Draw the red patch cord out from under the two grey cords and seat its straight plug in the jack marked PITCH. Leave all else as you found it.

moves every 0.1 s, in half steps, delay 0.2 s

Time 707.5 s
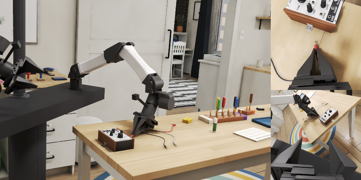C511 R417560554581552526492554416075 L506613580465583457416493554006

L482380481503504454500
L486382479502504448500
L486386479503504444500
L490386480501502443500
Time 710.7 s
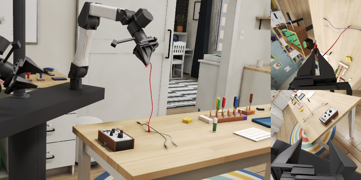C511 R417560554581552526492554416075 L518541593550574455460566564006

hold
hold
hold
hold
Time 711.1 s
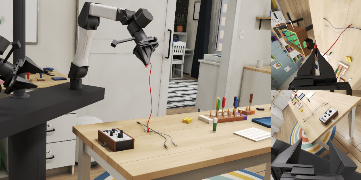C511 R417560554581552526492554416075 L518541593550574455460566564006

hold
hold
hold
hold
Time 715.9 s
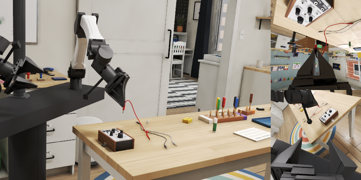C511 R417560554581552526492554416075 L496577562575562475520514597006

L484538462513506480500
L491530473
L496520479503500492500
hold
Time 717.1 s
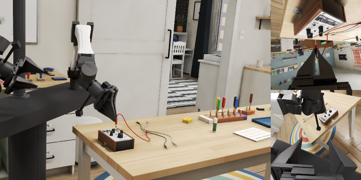C511 R417560554581552526492554416075 L490587553580555477528499596006

hold
hold
hold
hold
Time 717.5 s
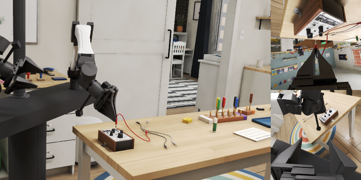C511 R417560554581552526492554416075 L490587553580555477528499596006

hold
hold
hold
hold
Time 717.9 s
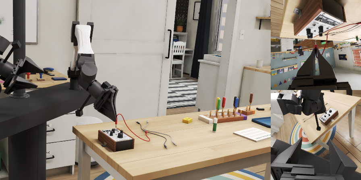C511 R417560554581552526492554416075 L490587553580555477528499596006

hold
hold
hold
L500508500492500497500
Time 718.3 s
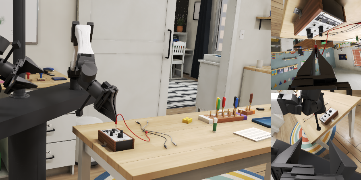C511 R417560554581552526492554416075 L490587553580555477528499596006

L499514502485500496500
L496516502482500497500
L498504496478500496500
L503496487478498496500
L508494486482498497500
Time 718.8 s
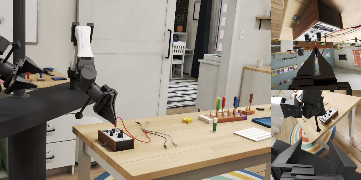C511 R417560554581552526492554416075 L490591556580555477528500596006

L513494487
L511494489492498497500
L509496492
L505498494
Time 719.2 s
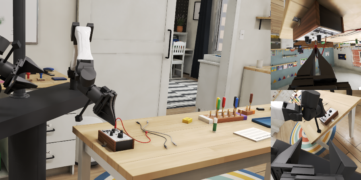C511 R417560554581552526492554416075 L490591555581552474528505596006

hold
hold
L504504495
L502508494500500500500
L502510491
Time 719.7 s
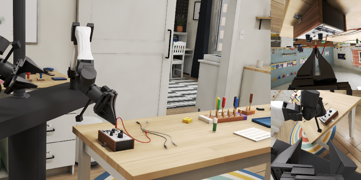C511 R417560554581552526492554416075 L490591555582551473527507596006

L502510491
hold
hold
hold
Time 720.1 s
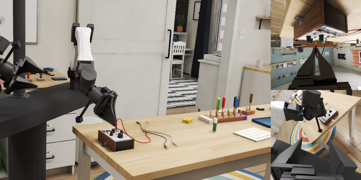C511 R417560554581552526492554416075 L491592554582551473527506596006

hold
L501506498
L503510500
L503510500500498500500
L506510499
L504508498500498500500
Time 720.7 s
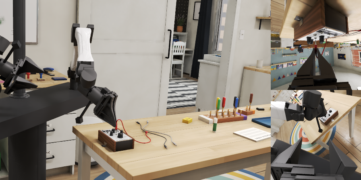C511 R417560554581552526492554416075 L491593554582551473527506596006

hold
L503506500
hold
hold
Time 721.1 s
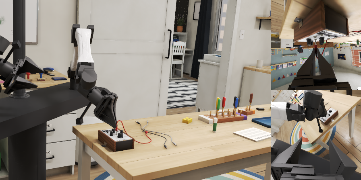C511 R417560554581552526492554416075 L491594554582551474527506596006

L494520511505502506500
L488534519509504512500
L480552530515506517500
L472566539521508521500
L468576548529510522500
L462584556533510523500
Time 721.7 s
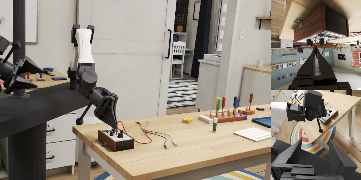C511 R417560554581552526492554416075 L491594554581552473527507596006

L460588562537512524500
L456594567539512525500
L456596567541512529500
L453598567
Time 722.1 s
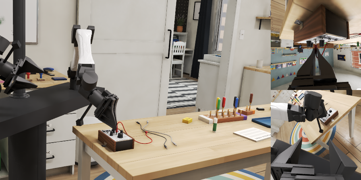C511 R417560554581552526492554416075 L491595554581552473527508596006

L454598566540510533500
L454598566
hold
hold
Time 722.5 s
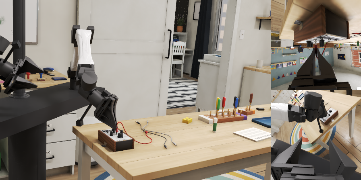C511 R417560554581552526492554416075 L491595554582551473527508596006

hold
hold
L463568552529508525500
L472548539521506519500
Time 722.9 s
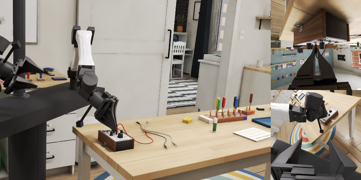C511 R417560554581552526492554416075 L491597554581552473527508596006

L483528525513504513500
L492508514505502506500
L503490500497500500500
L509478492492496494500
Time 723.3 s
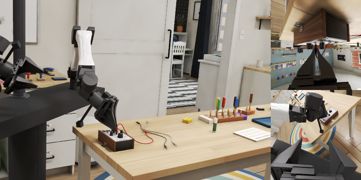C511 R417560554581552526492554416075 L491597554581552473527508596007

L508484493494498495500
L505492496497498498500
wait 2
L503496500498500499510
L502496501500500500504
hold
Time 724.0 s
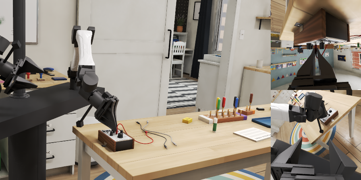C511 R417560554581552526492554416075 L491597554581552472527509596007

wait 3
L502492501
L502486501498500499500
L502478501
L499470502496500499500
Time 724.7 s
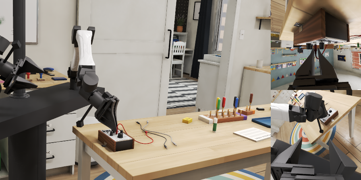C511 R417560554581552526492554416075 L492597554581552472527509596011

L488458503494502498500
L477450507494504498500
L480458507
L485470503
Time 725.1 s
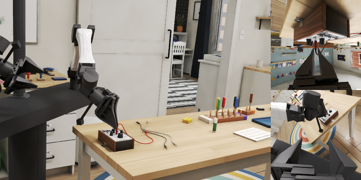C511 R417560554581552526492554416075 L492593554581551471527510596011

hold
hold
L490486507504508501540
L477474510508518503540
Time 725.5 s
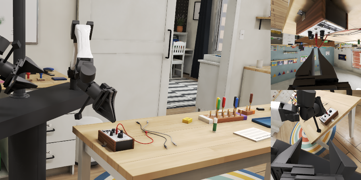C511 R417560554581552526492554416075 L489588555581550469529512595011

L460458512514532505540
L443450512518544509540
L435446513523552510525
L431448518525556509500
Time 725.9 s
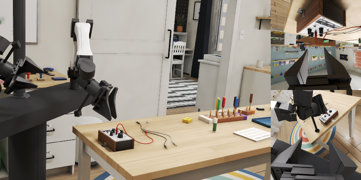C511 R417560554581552526492554416075 L487585556579551466533511594050

L433454522527556511500
L436462524527552511500
L447474523524542508500
L457486520520532507500
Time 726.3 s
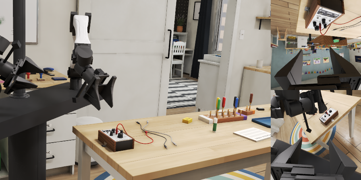C511 R417560554581552526492554416075 L480575556569556454552506585075

L471494515515522507500
hold
hold
L494498505504506501500
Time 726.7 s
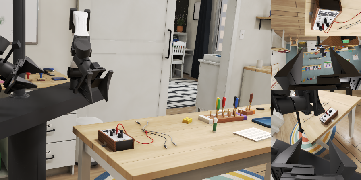C511 R417560554581552526492554416075 L474571557559562449565501576075

L495498504
hold
hold
hold
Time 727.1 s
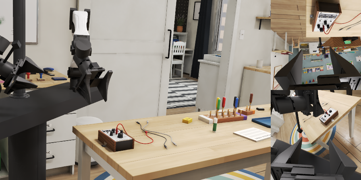C511 R417560554581552526492554416075 L473572557557564449567500574075

hold
hold
hold
hold
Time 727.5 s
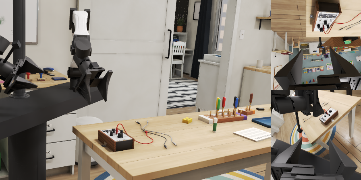C511 R417560554581552526492554416075 L473572557557564448567499574075

hold
hold
hold
hold
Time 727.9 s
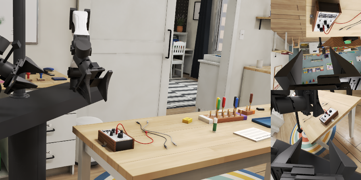C511 R417560554581552526492554416075 L473572557557564448567499574075

done
